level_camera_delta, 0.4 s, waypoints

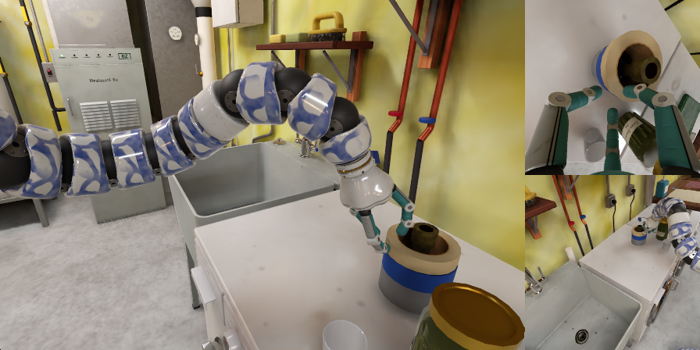R 223 314 444, 47 88 0, 44 -23 -87, 36, tips 0 -26 146, 23 13 146, -23 13 146. Camera 465, 0 40 92, 100 1 0

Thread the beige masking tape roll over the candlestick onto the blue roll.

R426455492499500501499t500500500i499500500m500500500
